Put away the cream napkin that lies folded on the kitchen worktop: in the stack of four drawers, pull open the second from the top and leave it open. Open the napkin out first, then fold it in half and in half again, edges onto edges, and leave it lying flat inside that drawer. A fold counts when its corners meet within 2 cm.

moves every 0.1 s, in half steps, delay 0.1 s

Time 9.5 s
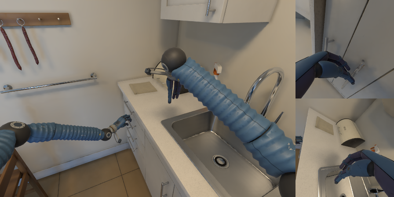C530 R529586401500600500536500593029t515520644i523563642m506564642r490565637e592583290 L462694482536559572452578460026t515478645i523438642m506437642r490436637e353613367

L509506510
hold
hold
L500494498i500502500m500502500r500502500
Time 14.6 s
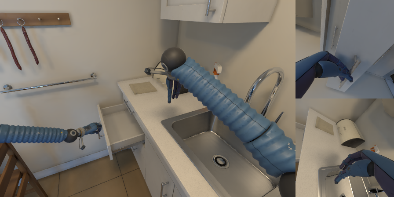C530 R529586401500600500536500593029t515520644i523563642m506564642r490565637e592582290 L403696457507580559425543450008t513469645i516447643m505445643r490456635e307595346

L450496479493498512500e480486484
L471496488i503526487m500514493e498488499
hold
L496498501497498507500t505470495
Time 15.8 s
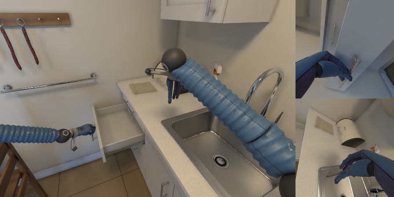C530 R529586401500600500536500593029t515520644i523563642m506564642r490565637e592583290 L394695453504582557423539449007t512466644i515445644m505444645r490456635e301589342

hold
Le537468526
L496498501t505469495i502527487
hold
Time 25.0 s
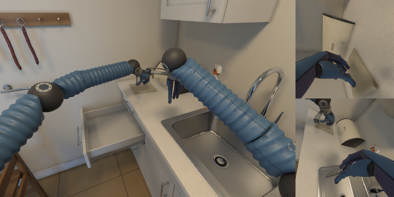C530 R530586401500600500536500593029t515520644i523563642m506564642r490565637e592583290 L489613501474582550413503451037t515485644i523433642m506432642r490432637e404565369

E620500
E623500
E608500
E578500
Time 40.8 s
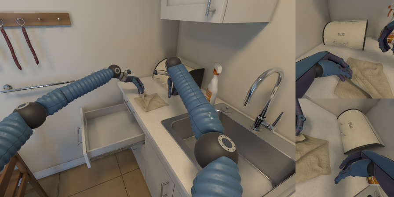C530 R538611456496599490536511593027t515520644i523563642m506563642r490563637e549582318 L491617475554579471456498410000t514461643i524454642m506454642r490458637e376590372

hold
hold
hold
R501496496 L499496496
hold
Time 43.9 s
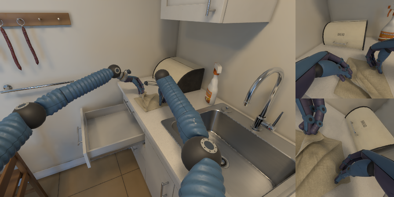C530 R525630461496600492536509593026t515520644i523561641m506562641r490563637e541590322 L491617475554579472456498410000t514461643i524454642m506454642r490458637e376590372

Rm500502501
Ri500503502
Rm500502502
Rt500503500i500500501m500499501r500498500
R502504495497500499500m500500501r500495500
R502504495496500499500t501508500i500497499m500499499r500494500
R502504495494500502500t501512500i500495498m500498499r500495500
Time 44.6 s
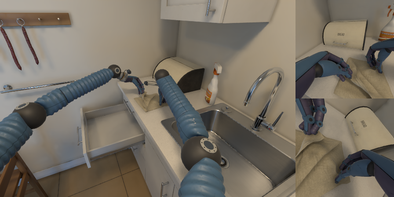C530 R525630461497600491536510593023t515522644i523560642m506561642r490560637e541590322 L491617475554579471456498410000t514461643i524454642m506454642r490458637e376590372

R502502495t501511500i500495499m500497499r500497500
R501500496496502501500t500510500i500496500m500497500r500497500
R502502495t500509500i500496500m500497500r500497500
R501502496498500501500t500508500i500496500m500496500r500496500
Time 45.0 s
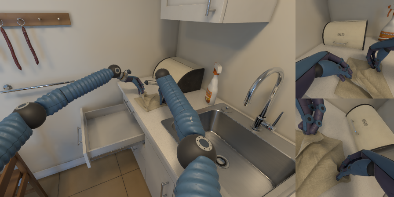C530 R525630461496599488536513592010t515531644i523555641m506557641r490555637e538589323 L491617475554579471456498410000t514461643i524454642m506454642r490458637e376590372

R502502495496500501500t501508500i499496500m500496500 L501496497
Rr500497500
R501504496498500501500t501508499i500497499m500497500r500497500
Ri500497499r500497500
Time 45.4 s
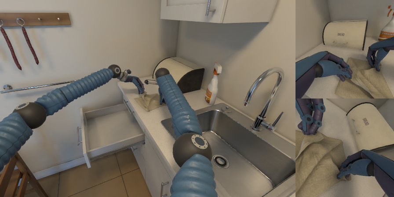C530 R525630461495599486536515592003t515534644i522551641m506553641r490551638e535588323 L491617475554579471456498410000t514461643i524454642m506454642r490458637e376590372

R502504495498500501500t501508499m500497500
Rt501509500i499496500m500497500r500497500
hold
Rt501510499i500496499
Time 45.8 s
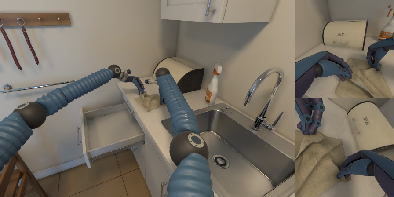C530 R526630461495599485536516592002t515534644i522550641m506551641r490548638e532587324 L491617475554579471456498410000t514461643i524454642m506454642r490458637e376590372

Rm500498499
hold
Ri499496498m500497499r500498500
Ri499496499
hold
R499498492502500499500
R499488492504500499500t501511499
R499474490506500500500i499495498
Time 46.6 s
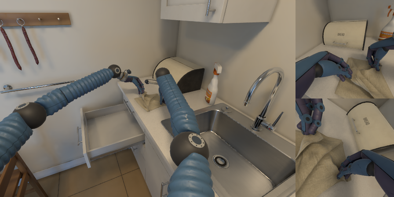C530 R525630461495599485536516592001t515534644i523549641m506551641r490547638e533587324 L491617475554579471456498410000t514461643i524454642m506454642r490458637e376590372

R496458489510500499500t501511499m500497499r500498499e521482495
R495452485509500497500
R497454486509500497500
R497468491
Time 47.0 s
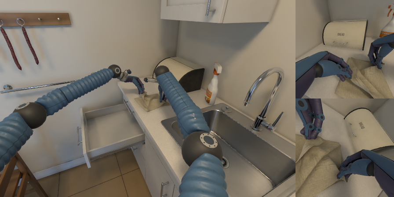C530 R525623460497600491536510593001t515534644i523550642m506550642r489546638e542584321 L491617475554579472456498410000t514461643i524454642m506454642r490458637e376590372

R498484494
hold
R501496496502500499500
L501494496
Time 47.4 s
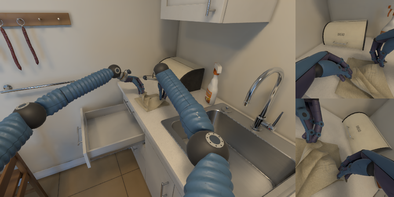C530 R524620460497600493536507593001t515534644i523550642m506550642r489546638e544582320 L491617475554579471456498410000t514461643i524454642m506454642r490458637e376590372

L501494496
hold
hold
R505498496
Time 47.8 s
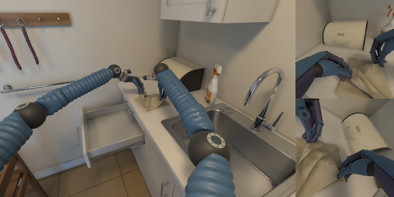C530 R524619460498600494536506593001t515534644i523550642m506550642r489546638e545582320 L491617475554579472456498410000t514461643i524454642m506454642r490458637e376590372

hold
R504496494
hold
hold
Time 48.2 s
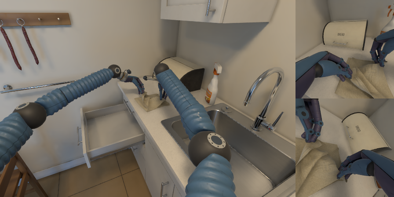C530 R525620459498600494536506593001t515534644i523550642m506550642r489546638e545583320 L491617475554579471456498410000t514461643i524454642m506454642r490458637e376590372

R502494495 L501494496
R508480493504500499500 L501484496505502502500
R516464490508500497500 L501468496512504504500e510488499
R527442486513500495500 L502448493522506507500e504474499
R532426483517500494500 L499434492529508509500e499468498
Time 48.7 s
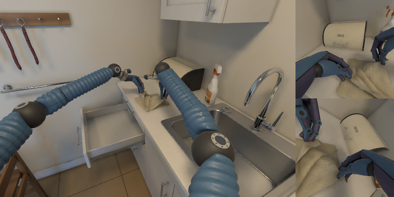C530 R527616459499600496536504593001t515534644i523550642m506550642r489546638e548581319 L491615475553581474455500411000t514460643i524454642m506454642r490458637e375588372

R538418481519500494500 L499426492533508510500e497468499
R537414483521500493500 L500424494533508510500e502468499
R539416484521500493500 L500426494534510512500e501470496
R539416484519500494500 L501424496534510512500
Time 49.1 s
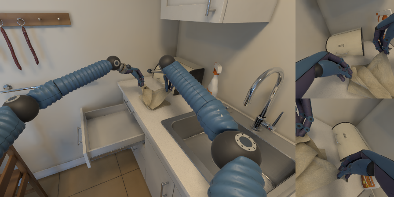C530 R534600457504599510536489593001t515534644i523550642m506550642r489545638e560575313 L490601475546588490449517415000t514460643i524454642m506454642r490458637e371580371

R540416486519500494500 L502422493534510512500
R540416488519498494500 L504422494535508509500
R543418489519498494500 L507422496535508509500e507470496
R544418491518498492500 L509420497534508512500e516468497
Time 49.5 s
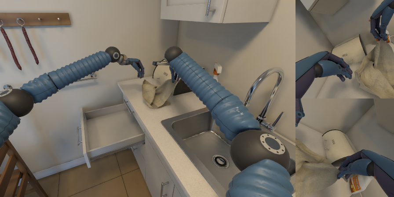C530 R542583456509597524535474590001t515534644i523550642m506550642r489545638e568569307 L490586476539592510442532425000t515461643i524454642m506454642r490458637e369572370

R542420494518498492500 L515420499534508512500e525470498
R528452497 L511452501522506507500t501493499i498505498r500496500e523490500
R512478498 Le515498499
hold
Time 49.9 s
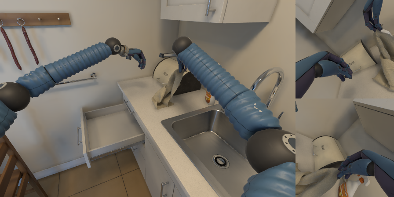C530 R551568455513593535532463587001t515534644i523550642m506550642r489545638e573564303 L492572477533590528435543437000t515461643i524454642m506454642r490457637e370565369

Lt501493499i498504498m500503499
R501492496502500499500 L501492496t500498500i499502499m500501499
Lm499501500
Li500502499
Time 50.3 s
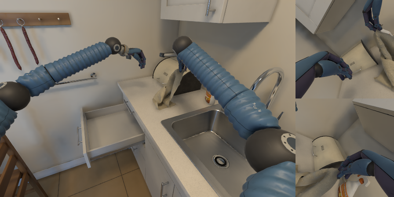C530 R551568456514593535532463587001t515534644i523550642m506550642r489545638e573564303 L492572478533590528435543437000t515462643i523454642m506454642r490454637e370565369

Lt500496499
Lm500501499
R501496496 L501496496t500497499
Lt500499500i500502500
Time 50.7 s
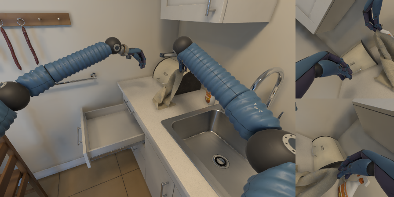C530 R551569456514593535532462587001t515534644i523550642m506550642r489545638e573565303 L492572478533590528435543437000t515461643i524453642m505454643r490454637e370565369

hold
Lm500501500
L501496497i499502499
hold
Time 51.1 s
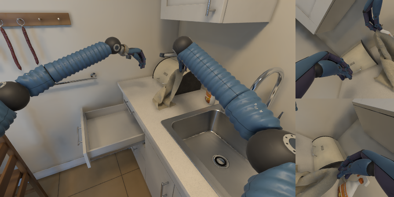C530 R551568455514593535532462587001t515534644i523550642m506550642r489545638e573565302 L492572477533590528435543437000t515462643i524454643m505454643r490454637e370565369

R501496497
Lm500501499
hold
Lt500497499i499502499
hold
hold
Lt500499500
hold
hold
Lt500498499
Lt500497499
hold
Lt500499500
hold
hold
Lt500498499
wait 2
Lt500500499
Lm500501500
Li500502500
hold
Li500502499
Lt499502499
Li499501499
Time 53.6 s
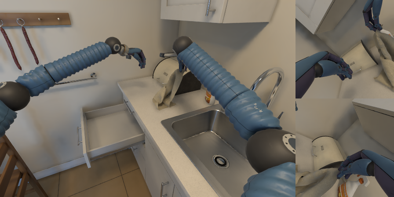C530 R551568455514593535532462587001t515534644i523550642m506550642r489545638e573565303 L492572478533590528435543437000t515461643i525453643m505453643r490454637e370565369

hold
Li499502499
Lt499501499
hold
hold
hold
hold
hold
hold
hold
hold
hold
hold
hold
hold
hold
hold
hold
hold
Lt500502499
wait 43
Lt499502499
hold
hold
hold
hold
hold
hold
hold
hold
hold
hold
hold
hold
hold
hold
hold
hold
hold
hold
hold
hold
hold
hold
hold
hold
hold
hold
hold
hold
hold
hold
hold
hold
Lt500502499
hold
hold
hold
hold
hold
hold
hold
hold
hold
hold
hold
hold
R494482496 L499496492503504501500t499505499i500499500m500499500r500498500
R488464496 L496498489507506502500t499516500i501489500m500489500r499489501
R482444496 L488500483512512504500t499529500i501479501m500473503r500476501
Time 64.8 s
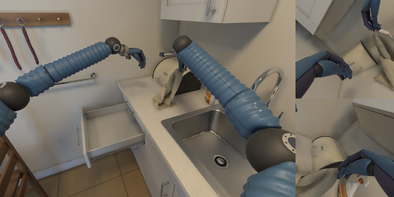C530 R550567455513593535532462587001t515534644i523550642m506550642r489545638e573564303 L492572477533590528434544439000t515461643i524451643m505452643r490453637e370565369

R477434495 L484502478515516507500t499531500i499479500m500480500r500480500
R475430496 L483502476517518507500t500521499i499484499m500485498
R477430495 L483502474518520509500i499492499r500492499
R477430495 L484504472518522509500
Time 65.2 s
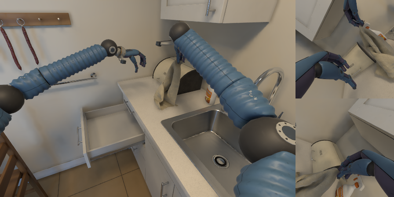C530 R545554455514593535532462587001t515534644i523550642m506550642r489545638e567557304 L488573474533588535426547452047t514490644i524428643m505428643r490431638e363568368

R477430495 L482506472520522508500t500502500i499499500
R477430495502500499500m500496499 L482506472520524508500t500501500
R479430494504500499500 L480504473520524510500e476524498
R480428492506500498500 L481504470520522510500i500501500
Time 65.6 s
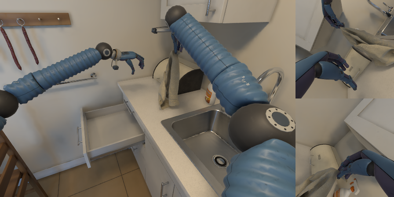C530 R540540455514592536532462587001t515534644i523550642m506550642r489545638e559549306 L484575469533584542416547472051t515492644i523426642m506426642r489425637e356573368

R482428489508500497500i499494498 L479502471520522508500
R483428489511502496500 L480506473518522509500
R484430491513502495500 L481506475518522509500
R488428489513500495500t501512499 L483506474520522508500
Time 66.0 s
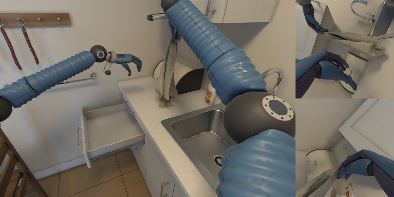C530 R536525454516590541531456584001t515534644i523550642m506550642r489545637e554542305 L479576464535580549410544493051t515492644i523426642m506426642r489425637e348577366

R489430487515500495500 L482506472520522510500
R490428484519500494500e491490499 L480506473518522511500
R492430484519500494500 L480504473518522509500
R495432485519502494500 L481504477517520507500
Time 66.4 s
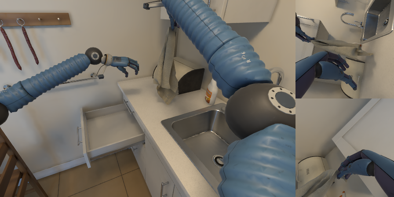C530 R533510453520584551529445578001t515534644i523550642m506550642r489545637e553537303 L475578459538575554408537514051t515492644i523426642m506426642r489425637e343582365

R491430486521502493500 L485502480515518507500
R491440486517500494500 L490500482513514506500e496512499
R496456489511500496500 L492502488508510504500e498506501
R499474492508500497500 L497498492e503506501
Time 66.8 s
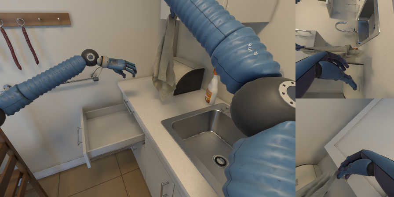C530 R532497451524576561527435571001t515534644i523550642m506550642r489545637e553532300 L472579456542571557409531528051t515492644i523426642m506426642r490425637e339586364

Le508506504
hold
hold
L499494496
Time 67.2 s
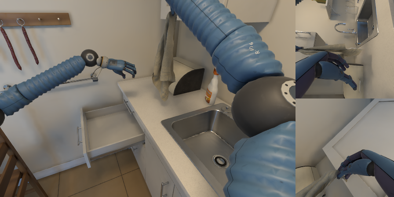C530 R532496451524574563527433569001t515534644i523550642m506550642r489545637e553532300 L472580456542571557409530529051t515492644i523426642m506426642r489425637e338586364

hold
L502494495
hold
R502496495
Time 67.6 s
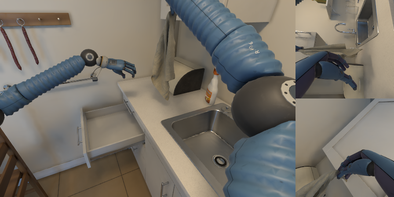C530 R532495451524574563527433569001t515534644i523550642m506550642r489545637e553532300 L472579456542571557409530529051t515492644i523426642m506426642r489425637e338586364

hold
hold
hold
hold
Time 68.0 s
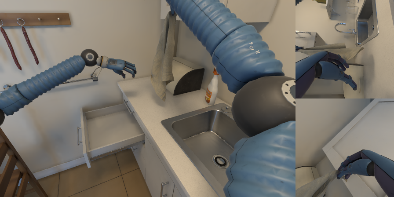C530 R532495451524574563527433569001t515534644i523550642m506550642r489545637e553532300 L472579456542571557409530529051t515492644i523426642m506426642r489425637e338586364

hold
hold
hold
hold
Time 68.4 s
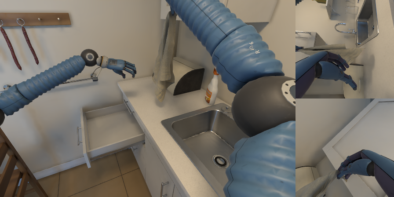C530 R532495451524574563527433569001t515534644i523550642m506550642r489545637e553532300 L472579456542571557409530529051t515492644i523426642m506426642r489425637e338586364

hold
hold
hold
hold
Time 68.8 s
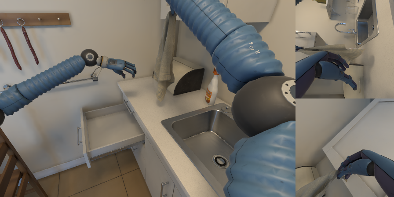C530 R532495451524574563527433569001t515534644i523550642m506550642r489545637e553532300 L472579456542571557409530529051t515492644i523426642m506426642r489425637e338586364

hold
hold
hold
hold
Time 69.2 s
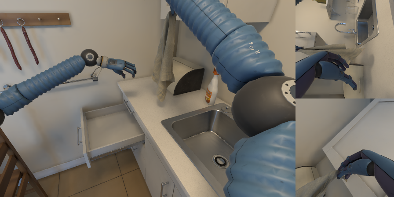C530 R532495451524574563527433569001t515534644i523550642m506550642r489545637e553532300 L472579456542571557409530529051t515492644i523426642m506426642r489425637e338586364

hold
hold
hold
hold
hold
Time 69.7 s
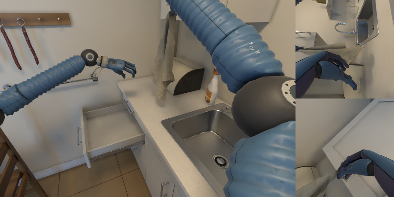C530 R532495451524574563527433569001t515534644i523550642m506550642r489545637e553532300 L472579456542571557409530529051t515492644i523426642m506426642r489425637e338586364

hold
hold
hold
hold
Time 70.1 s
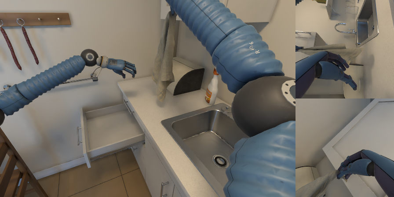C530 R532495451524574563527433569001t515534644i523550642m506550642r489545637e553532300 L472579456542571557409530529051t515492644i523426642m506426642r489425637e338586364

hold
hold
hold
hold
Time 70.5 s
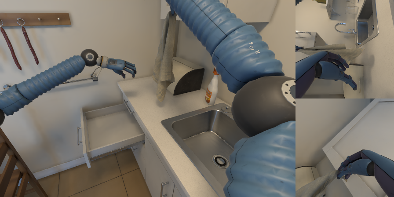C530 R532495451524574563527433569001t515534644i523550642m506550642r489545637e553532300 L472579456542571557409530529051t515492644i523426642m506426642r489425637e338586364

hold
R500498494500504500500 L507496483
R499502490500510500500 L515496470
R495504485500518500500 L522496454
R494504483500524500500 L528496446
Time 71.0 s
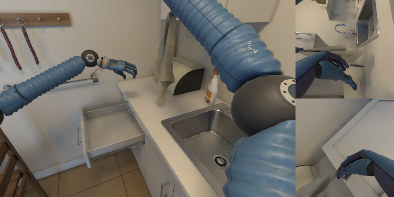C530 R532496450528574561530433568001t515534644i523550642m506550642r489545637e553531300 L474579452542571557409530529051t515492644i523427642m506426642r489425637e338586364

R494506483500526500500 L532494438503500501500
R496506482500526500500 L537494435t500498500i500502500m500502500r500501500
R496506482500528500500 L540496431503498503500t500499500i500501500m501500500r500504500e502486499
R496506482500528500500 L542498433505498502500t500496501i500503500m500501500e504482501
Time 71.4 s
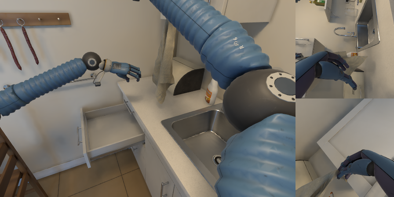C530 R531498447538574555542433561001t515534644i523550642m506550642r489545637e549529300 L481579439541570558409529529049t515491644i523428642m506427642r490426637e336584363

R494508483500526500500 L545496434510498503500t500499500m500501500r500501500e511478502
R496510482498526501500 L549498439513496506500t500499500i500501500m500501500r500501500
R494506483500526500500e447488518 L553494444517494507500t500495500i500503499m500502499
R496508482500528500500e443488513 L551498446517494507500t500498500i500501500m500502500
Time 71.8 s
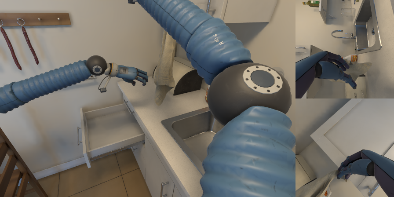C530 R530500444548574546553433552001t515534644i523550642m506550642r489545637e542527302 L490579427537567564407524529045t515489644i523430642m506427642r490429637e337578363

R494506483500528500500e438492515 L548496454520494508500t500497501i500502500
R497506484500526500500 L543496460520492508500t500501500i500499501
R495508485499526498500 L543498464520492508500i500499500m500501500
R497508484499526498500 L545498465518494509500
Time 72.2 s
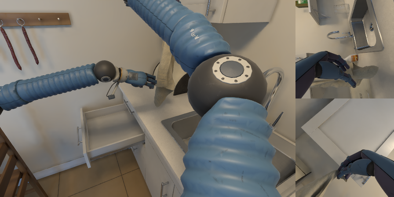C530 R529503441556574537562433540001t515534644i523550642m506550642r490545637e533524304 L499579419530559575405515526041t515486645i523431643m506429642r490429637e344573364

R494506483500526500500 L545496465518494509500
R499506484500528500500 L543496464520492508500
R499506484500528500500 L541496465519492506500
R495508485500526500500 L540498467517494507500
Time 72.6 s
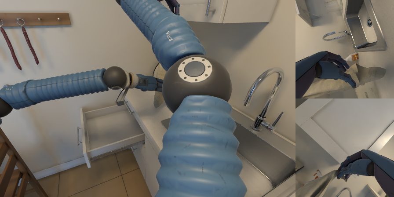C530 R529505438562574525569433527001t515534644i523550642m506550642r490545637e522525307 L508579413522550584403506523042t515487644i523430642m506430642r490429637e353571367

R497506486500520500500 L533498474515494507500e539490508
R498504488499514498500 L528498478513496506500
L518496485
R502498493500502500500
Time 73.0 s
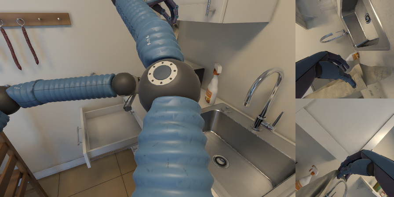C530 R528506435565574516572433518001t515534644i523550642m506550642r490545637e511528310 L514578408517542589402500519042t515487644i523430642m506430642r490429637e361569368

hold
hold
hold
R502498493
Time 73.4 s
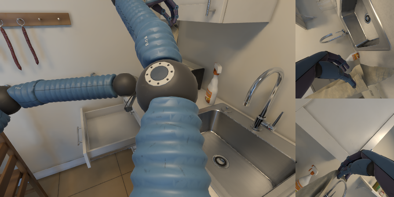C530 R528506436565574516572433518001t515534644i523550642m506550642r490545637e510528310 L514578408517542589402500519042t515487644i523430642m506430642r490429637e362569368

hold
L503498497
hold
hold
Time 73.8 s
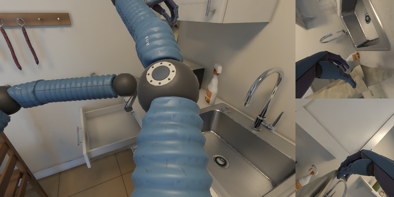C530 R528507435565574516572433518001t515534644i523550642m506550642r490545637e510528310 L514579408518542589402500520042t515487644i523430642m506430642r490429637e362569368

hold
L501496497
hold
hold
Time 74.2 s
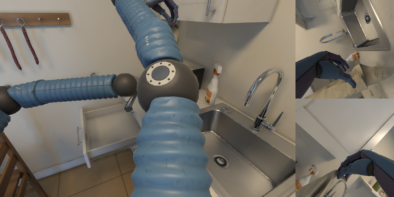C530 R528507435565574516572433518001t515534644i523550642m506550642r490545637e510528310 L514579408517542589402500519042t515487644i523430642m506430642r490429637e362569369

hold
hold
hold
hold
hold
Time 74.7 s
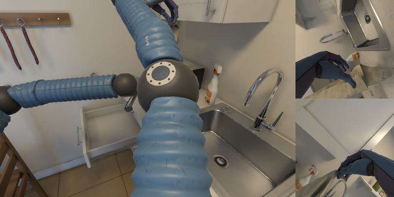C530 R528507435565574516572433518001t515534644i523550642m506550642r490545637e510528310 L514579408518542589402500519042t515487644i523430642m506430642r490429637e362569369

hold
hold
hold
hold
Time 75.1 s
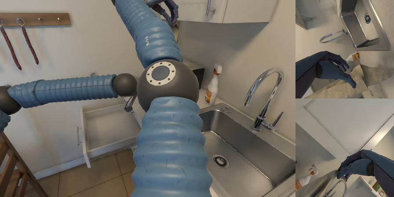C530 R528507435565574516572433518001t515534644i523550642m506550642r490545637e510528310 L514579408518542589402500519042t515487644i523430642m506430642r490429637e362569369

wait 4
L507498496500494500500
L513498494502488499500
L522500490500480500500
L528502488500472500500
